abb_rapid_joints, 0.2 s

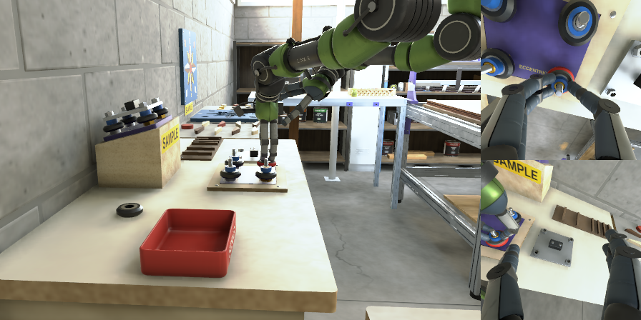R joints 30 -8 98 50 -95 0, 513 -272 151, 81 25 -53, 49 -79 37, 126, tips 0 -75 146, 12 75 147, -12 74 147. L joints -36 18 63 21 -48 145, 503 -120 49, -2 3 -100, 47 -88 -4, 17, tips 0 18 145, 12 -16 146, -12 -17 146. Torso joints 829. Base. Camera 176 871 291, 36 -90 -24, -93 -37 0
T_ROB_R: MoveAbsJ [29.6,-8.0,98.0,49.6,-94.6,0.3], vmax, fine, tool0;
T_ROB_R: g_MoveTo 126.1;
T_ROB_R: Set_thumb [0.0,-75.2,145.8];
T_ROB_R: Set_index [11.5,74.6,146.9];
T_ROB_R: Set_middle [-11.5,73.6,146.8];
T_ROB_L: MoveAbsJ [-36.0,18.0,63.1,21.1,-47.9,144.8], vmax, fine, tool0;
T_ROB_L: g_MoveTo 17.1;
T_ROB_L: Set_thumb [0.0,17.6,145.4];
T_ROB_L: Set_index [11.5,-16.3,146.2];
T_ROB_L: Set_middle [-11.5,-16.9,146.5];
Set_torso [829.2];
Set_base [0.0,0.0,0.0];

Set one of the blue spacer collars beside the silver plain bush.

T_ROB_R: Set_thumb [0.0,-75.2,145.4];
T_ROB_R: Set_index [11.5,74.5,147.0];
T_ROB_R: Set_middle [-11.5,73.5,146.9];
T_ROB_L: MoveAbsJ [-36.0,17.9,63.3,21.0,-48.2,144.9], vmax, fine, tool0;
T_ROB_L: g_MoveTo 2.2;
T_ROB_L: Set_thumb [0.0,5.5,140.4];
T_ROB_L: Set_index [11.5,-7.3,143.2];
T_ROB_L: Set_middle [-11.5,-7.8,143.5];
Set_base [-0.1,0.0,0.0];
